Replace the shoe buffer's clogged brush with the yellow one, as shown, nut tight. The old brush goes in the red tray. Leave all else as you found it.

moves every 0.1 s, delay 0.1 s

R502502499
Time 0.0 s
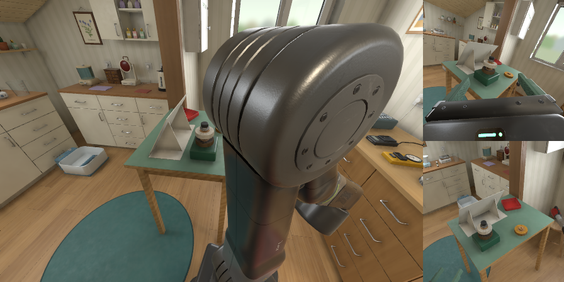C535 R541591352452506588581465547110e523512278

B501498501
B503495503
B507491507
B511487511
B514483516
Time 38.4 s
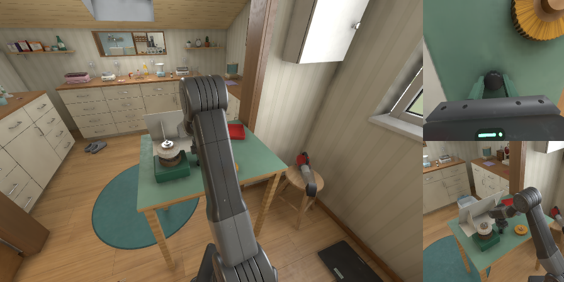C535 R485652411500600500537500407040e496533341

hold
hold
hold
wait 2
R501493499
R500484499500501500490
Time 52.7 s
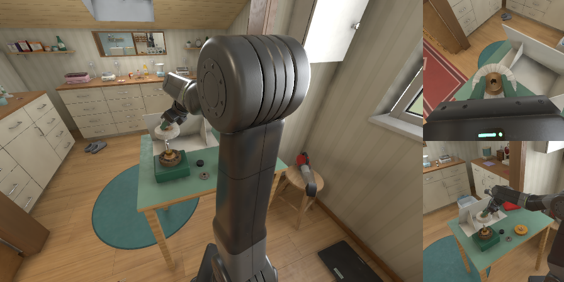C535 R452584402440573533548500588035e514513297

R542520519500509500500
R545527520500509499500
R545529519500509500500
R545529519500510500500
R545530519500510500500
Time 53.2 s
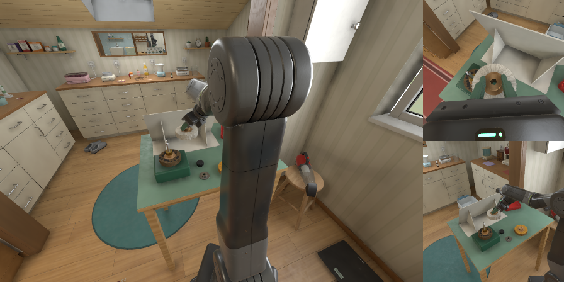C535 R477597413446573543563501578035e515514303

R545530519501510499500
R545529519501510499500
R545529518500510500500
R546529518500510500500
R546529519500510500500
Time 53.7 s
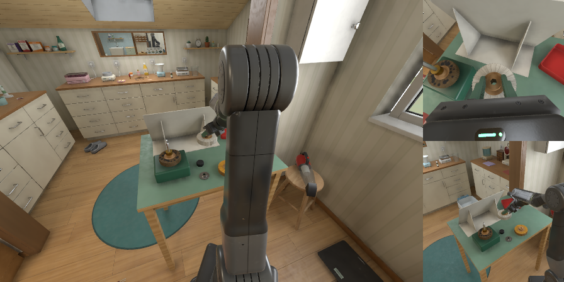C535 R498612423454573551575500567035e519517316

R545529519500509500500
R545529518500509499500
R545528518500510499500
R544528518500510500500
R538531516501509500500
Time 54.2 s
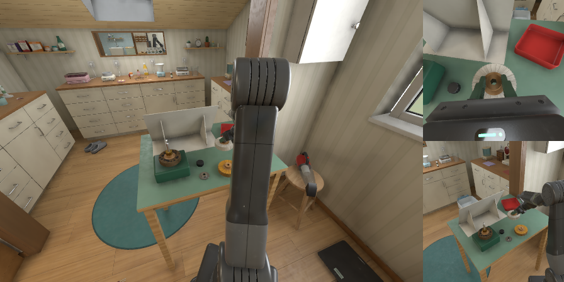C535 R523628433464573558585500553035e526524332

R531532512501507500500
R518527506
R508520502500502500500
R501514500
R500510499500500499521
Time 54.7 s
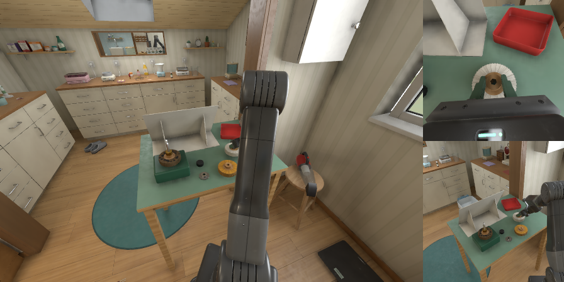C535 R534643438469573561589500545035e531531342

R500505499
R500501498500500500500
hold
hold
hold
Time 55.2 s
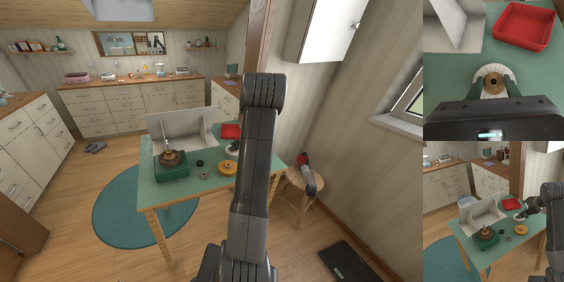C535 R534645438469573561589500545056e531531343

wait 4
R499499499
hold
hold
hold
R501493496
R501486493
R496476486500498500500
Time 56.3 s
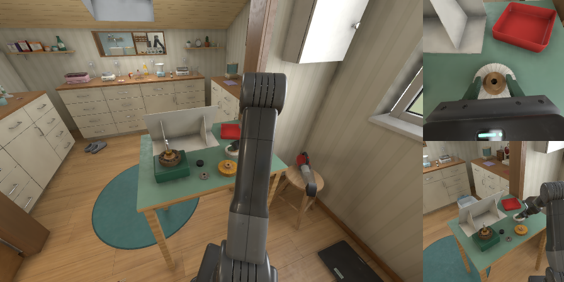C535 R534642437469573561589500545056e531530340

R487470480500496500500
R472470476500493500500
R458476476500490500500
R449483477500488500500
R447486478500488500500
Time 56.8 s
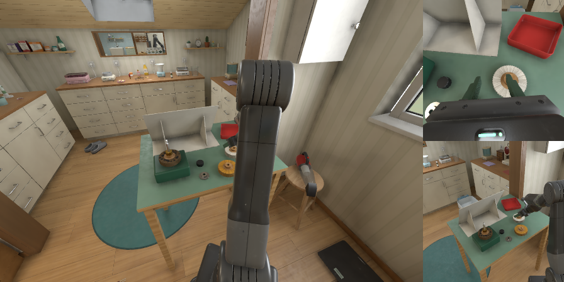C535 R520630426462573557583500555056e524521326

R446486477500489500500
R447486477500489501500
R447486477500488501500
R447487477500488500500
R447486477500488500500
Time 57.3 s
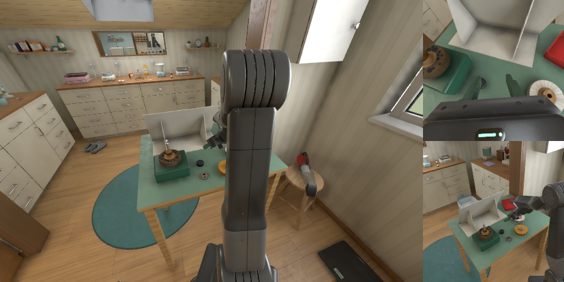C535 R489622413450573547568499573056e516517315

R447486478500488501500
R448487478500488501500
R448487477500488500500
R451487478499489500500
R456488481499490501500
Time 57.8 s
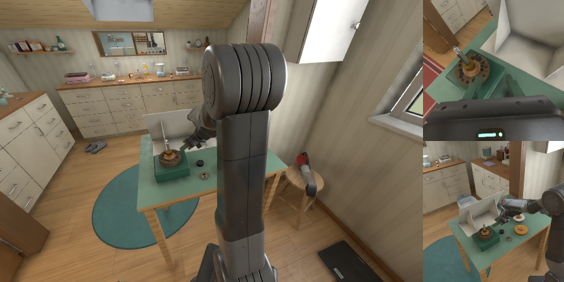C535 R463616402442573536553499585056e511515308

R469491486500493501500
R481494491500495500500
R492497496
R498499499
hold
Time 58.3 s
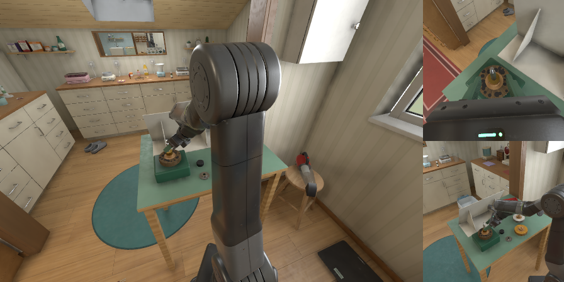C535 R451613397439573530544500590056e509515306

hold
hold
hold
R502500499
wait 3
R499504501
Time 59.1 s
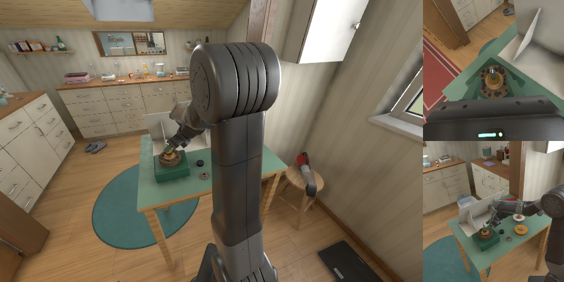C535 R451613397439573530544500590056e509515306

R496509502
R493514503
R492516503
R494514502501500501500
R496509501501500501460
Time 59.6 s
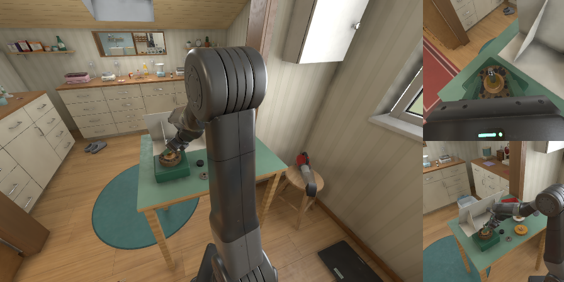C535 R448620399438573531544500590056e506517312

R499504500500500500460
R500501500500500500460
hold
R501499499500500500460
R501499499500500500469
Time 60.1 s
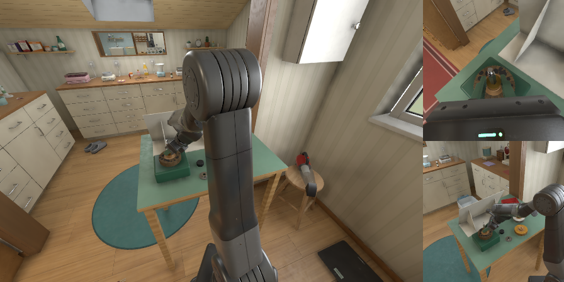C535 R447621399438573530544500590031e505518313

hold
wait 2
R501494499
R501486499
R501475499
R501466500
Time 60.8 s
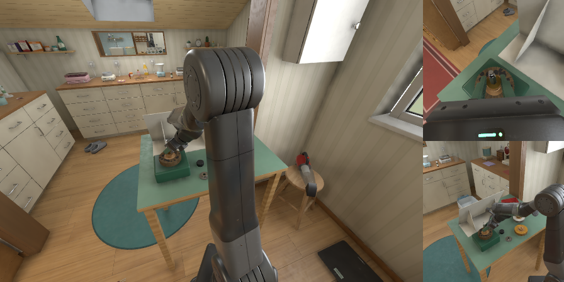C535 R447616399438573530544500590031e506516310

R501460499
R501458499
R502461501
R505467503500501500500
R510483509500504500500
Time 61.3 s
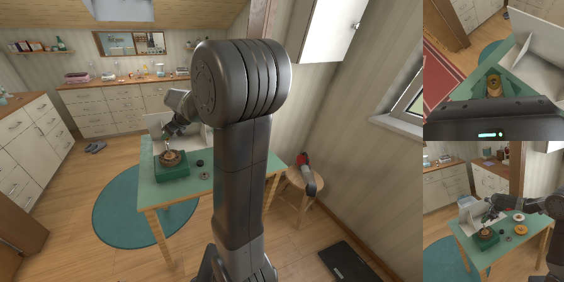C535 R449595400439573531545500589031e511514301

R516500514500506500500
R522518520500508500500
R527529525500509500500
R529536527501510500500
R530536527501511500500
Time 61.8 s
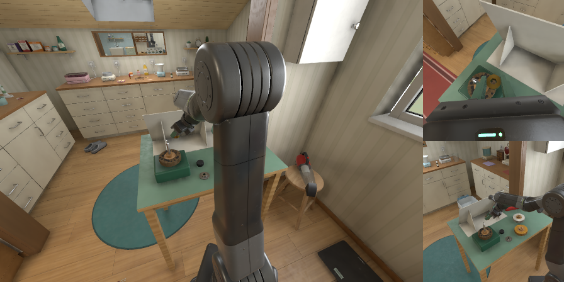C535 R461608413445573541559500581031e510516309

R531536527500511500500
R531536527500511500500
R531536527500511500500
R530536527501511500500
R529538526501510500500
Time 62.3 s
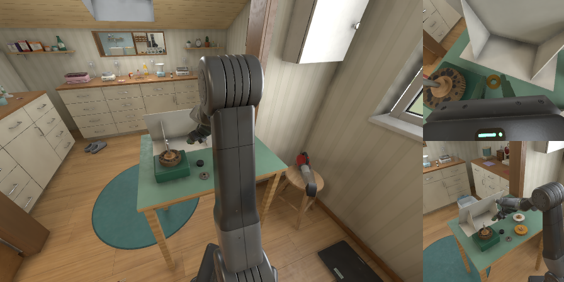C535 R477628428453572551574500567031e509522326

R527540523500509500500
R520540517500507500500
R513539510500505500500
R507530504
R503520500
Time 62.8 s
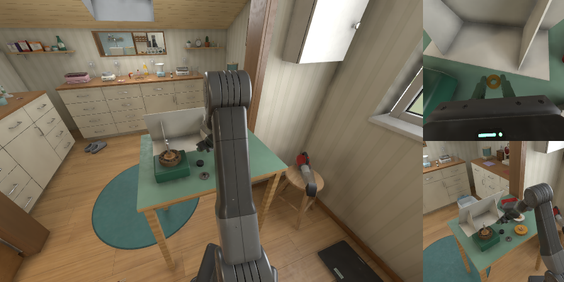C535 R485648435458573555580500560031e510531342

R500512499
R500509499500500500521
R500505499
hold
hold
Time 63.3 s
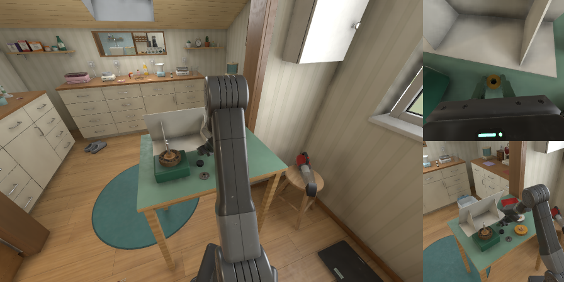C535 R485651435458573555580500560050e510533346

hold
hold
R501499499
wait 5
R500499498
hold
hold
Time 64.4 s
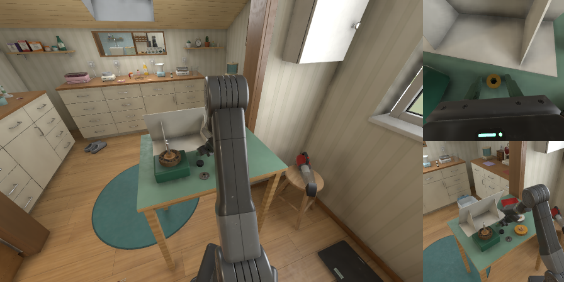C535 R485651435458573555580500560052e510533346

R500498499
hold
hold
R502494497
R503487494501500500506
R503475487501499500500
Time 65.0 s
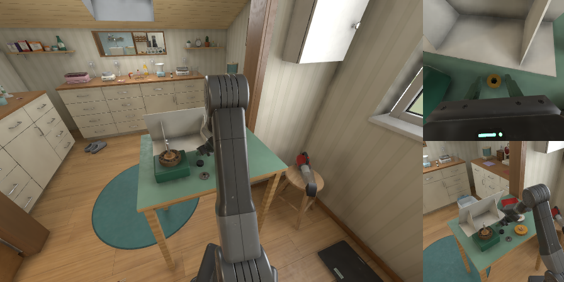C535 R485648433458572555580500560052e510532343

R500467480500497500500
R491462472500493500500
R481462468501490501500
R474464466501488501500
R471466465501488501500
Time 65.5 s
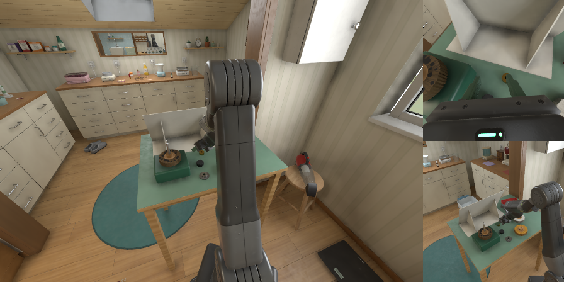C535 R478630420451571550571500570058e511521324

R470467465501487501500
R470468465501487502500
R468470466501486502500
R465474466501486502500
R466486473501488501500
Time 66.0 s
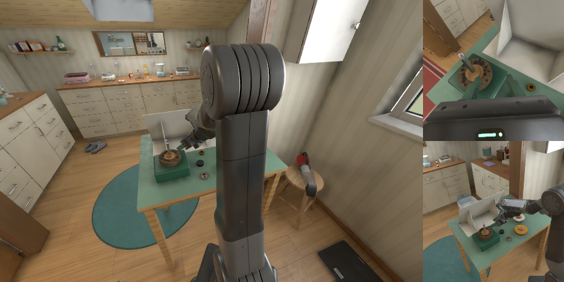C535 R461614401438569538552500585058e512515307

R470499482500491501500
R479507492500495501500
R488509498500498501500
R495506500
hold
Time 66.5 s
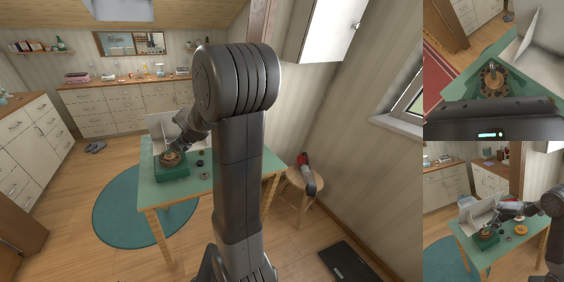C535 R451616397435569533544500590058e509516308

hold
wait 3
R502500500
hold
hold
hold
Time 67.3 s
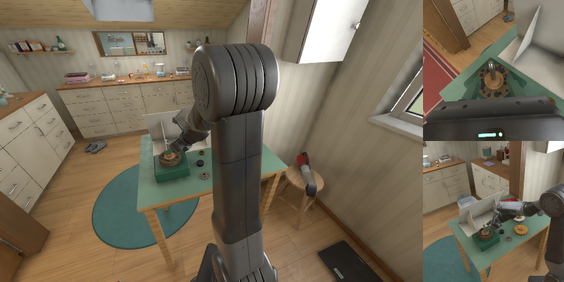C535 R452616397435568533544500590058e509516308

R498504500
R495509502
R493514503
R492516504
R494514503
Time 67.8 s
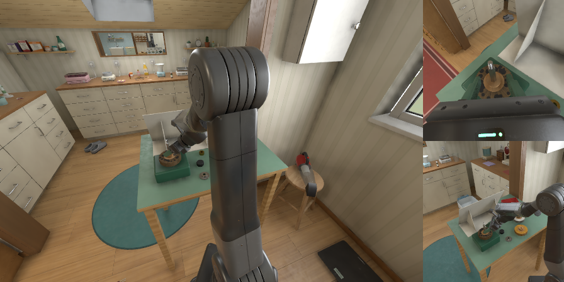C535 R448623399435568532544500590058e506517313

R496509502500500500460
R498504500500500500460
R499501499500500500460
hold
R501499499
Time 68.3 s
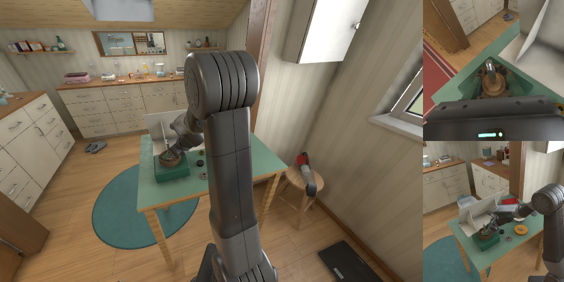C535 R447625399435569532544500590035e505518316

R501499499500500500461
hold
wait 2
R501493499
R501485499
R501473499
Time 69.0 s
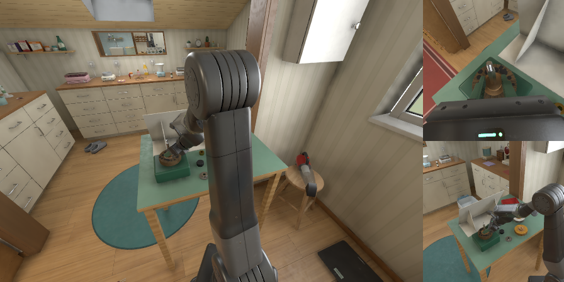C535 R447622399435569532544500590035e506518314

R501464499
R501458499
R501456499
R501455500
R501457500
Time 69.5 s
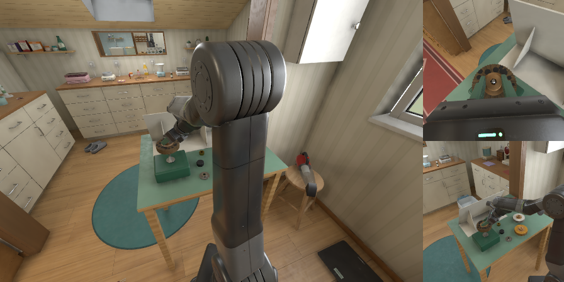C535 R447598399435569532545500590035e511514302

R505464501
R511474504500501500500
R524488510500503501500
R537500515501505501500
R546506519501506500500
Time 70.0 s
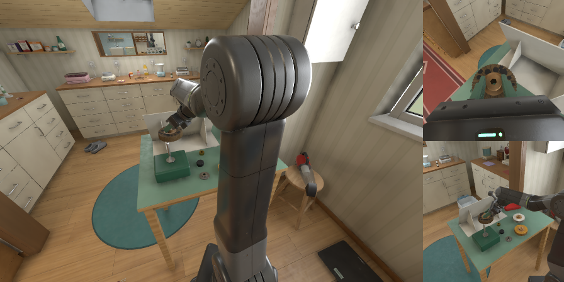C535 R459590404436568536549500587035e514513299

R551508521500506499500
R553508522500507500500
R553508521500507500500
R552508521500507500500
R552508522500507500500
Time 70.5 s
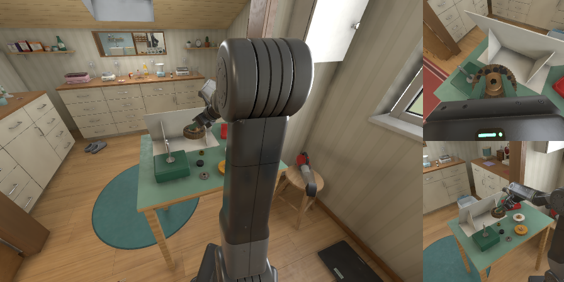C535 R487595416441568543559500581035e518514305

R553509522500507500500
R553508521500507499500
R552508521500507499500
R551508522500507500500
R551509524501507500500
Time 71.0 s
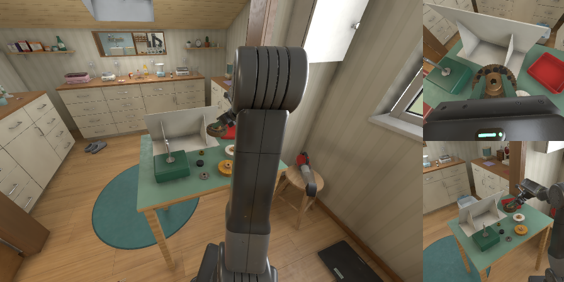C535 R515600429447569550569501572035e524518316

R549510528501507500500
R544512533500508500500
R539513537500508500500
R533515541501508499500
R528516545501508499500
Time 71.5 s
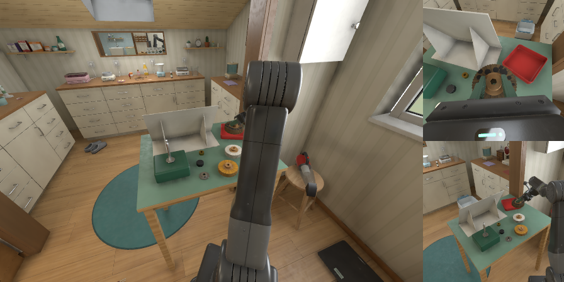C535 R535607446454569556577500563035e532526334

R520518548500508500500
R512518551500508500500
R504518552501507500500
R499518552501507500500
R496518552501507500500
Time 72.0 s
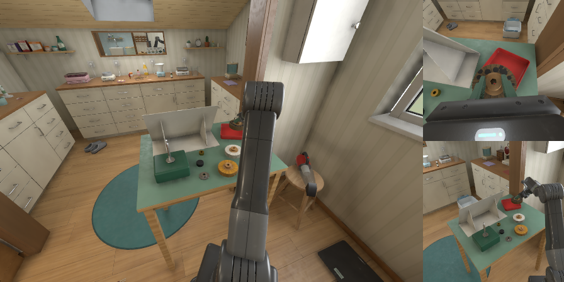C535 R541617474462569561585501553035e535542355

R493519551501506500500
R493521545501505500500
R493523536501504500500
R496520521
R497515507501501500500
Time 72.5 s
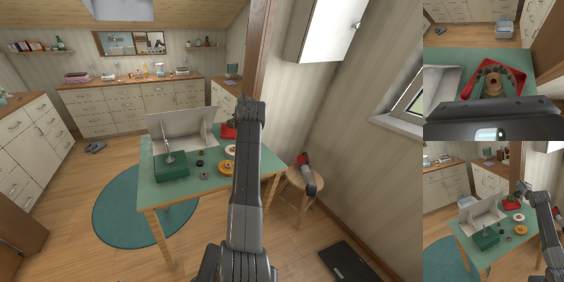C535 R539629495467569564589500546035e533561370

R498506500
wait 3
R500499499
hold
R499499499
hold
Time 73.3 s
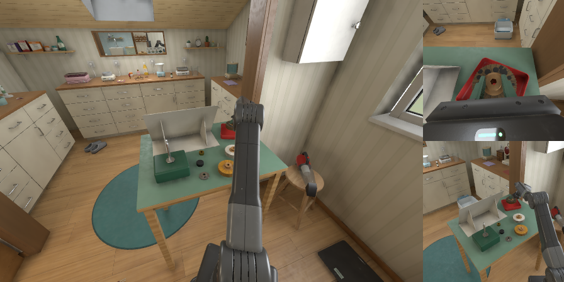C535 R538631495467568565589500546035e532561371

hold
hold
R500503498
R500508498
R500516499
R500521499
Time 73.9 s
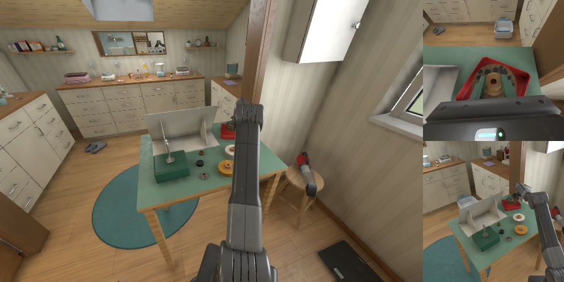C535 R538635495467568565589500546035e532563372

R500520499
R500514499
R500510498
R500507499500500500521
R500503499
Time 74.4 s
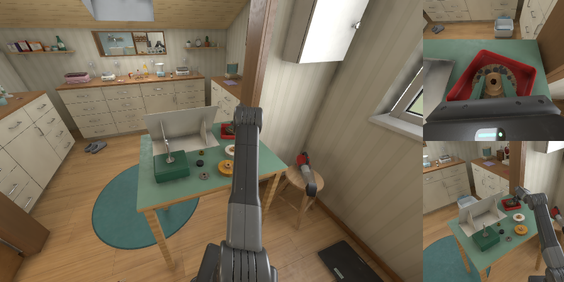C535 R538643495467568565589500546035e533566374

hold
hold
hold
hold
R500499499
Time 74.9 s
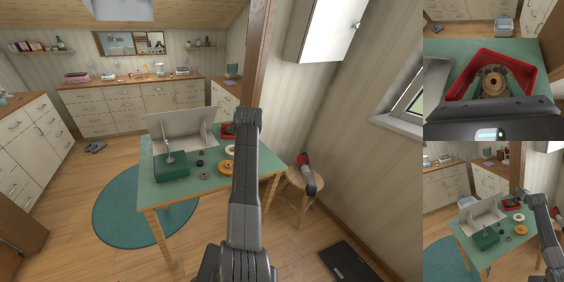C535 R538644495467568565589500546056e533566374

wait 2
R501493496
R503486491500500500505
R504478479500499500500
R503476467500498500500
R499480455500496499500
R495489446499494499500
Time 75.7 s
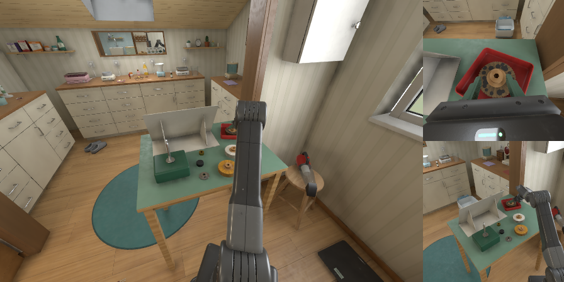C535 R539635485466568564588500547061e533552364

R492496443498493499500
R490500442498493500500
R489502442498493500500
R490502442498492499500
R490502442498492499500
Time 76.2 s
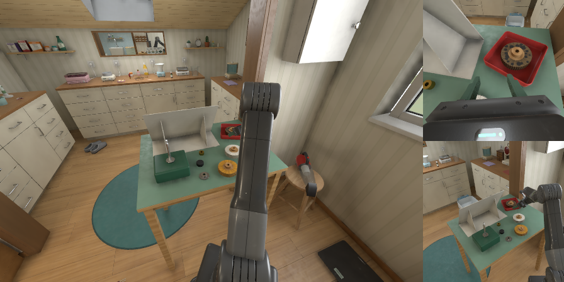C535 R534634455459570558582500557061e533535347

R490503442498493499500
R489502442499493499500
R489502442499492499500
R490502441498492499500
R490503442498492500500
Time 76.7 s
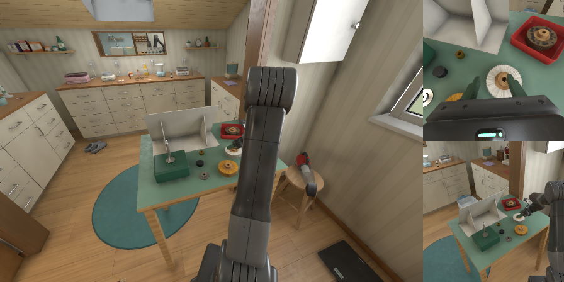C535 R529635424453572552574499568061e532524331

R490502446498493500500
R492502451499494499500
R494501464499495499500
R496501477
R498501490499498500500
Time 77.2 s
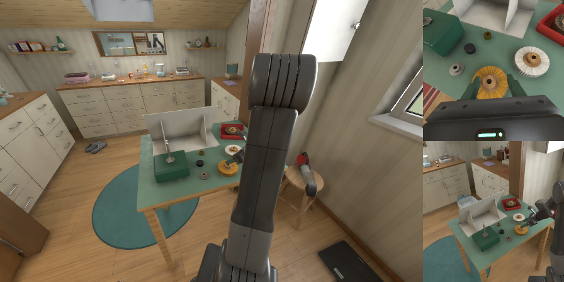C535 R525636400449573545566500575061e531519320

hold
hold
hold
R498504501
R496509502
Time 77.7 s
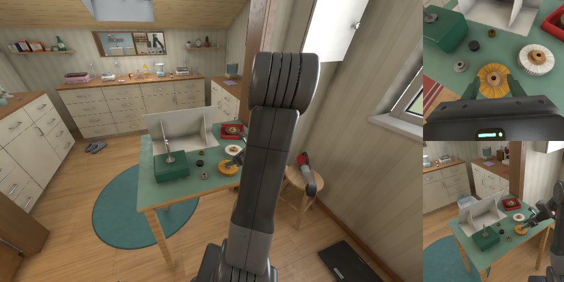C535 R525637399449574544565500576061e531519320

R494514504
R492517506
R494514505
R496508503500500500460
R498504500500500500460
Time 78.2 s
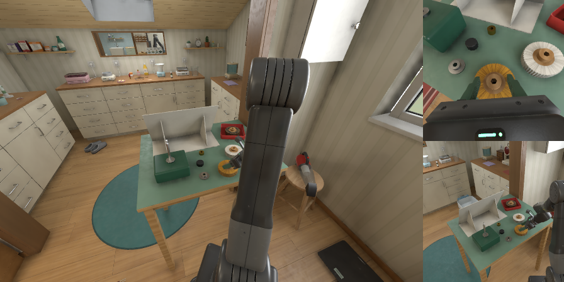C535 R522644401449574544565500576061e531522327

R499502499500500500460
R500500499
hold
hold
R500499499500500500461
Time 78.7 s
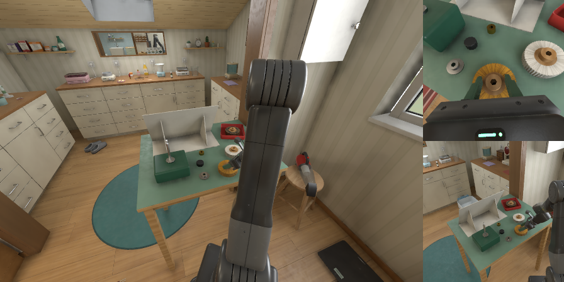C535 R522645402449574544565500576035e532523328

hold
hold
R500493499
R499484499
R495470499
R490459499
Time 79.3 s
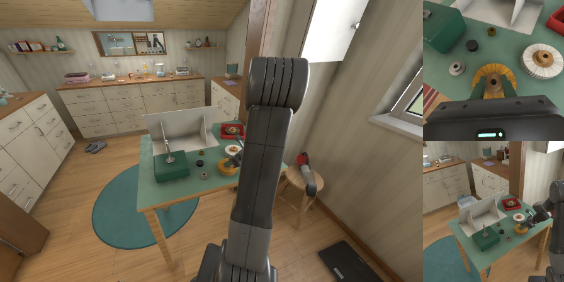C535 R521638402449574544565501576035e529520322

R480455498
R470456499501501500500
R461461499
R455466498
R452469498
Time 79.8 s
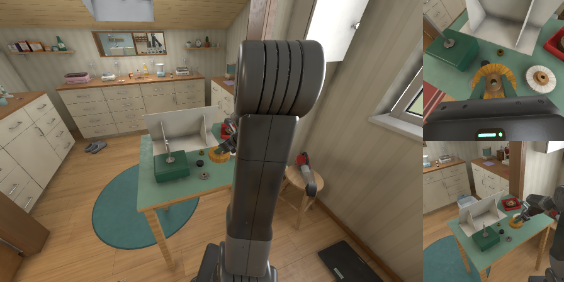C535 R504617401450574545566500575035e521514303

R452469499
R453469499500501500500
R453470498
R453470498
R453470499
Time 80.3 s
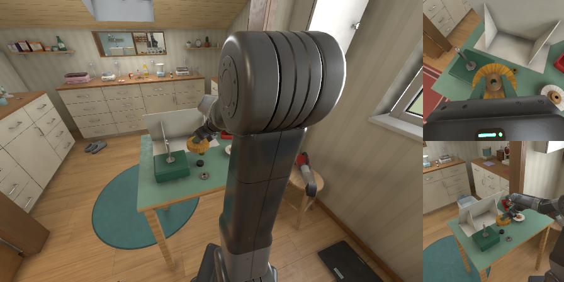C535 R479601401450574545567499574035e517512292

R453469498500501501500
R453470498
R455472498
R458478499
R467494499
